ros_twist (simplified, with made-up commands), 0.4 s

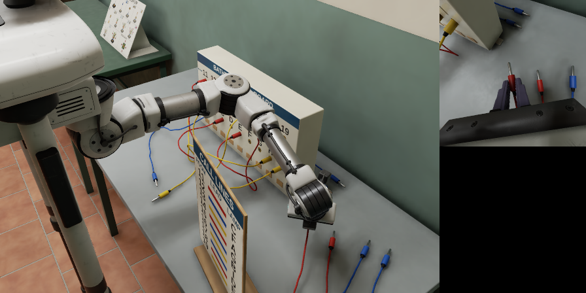R 664 -309 82, 43 35 -83, 64 -77 1, 13. Base. Camera 58 -789 885, 44 66 -60, 82 -57 -2

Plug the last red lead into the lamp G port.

twist: {linear: {x: -0.044, y: 0.150, z: 0.195}, angular: {x: -0.02, y: 0.05, z: -0.30}}
gripper: {position: 0.000}
cmd_vel: {linear: {x: 0.000, y: 0.000}, angular: {z: 0.000}}
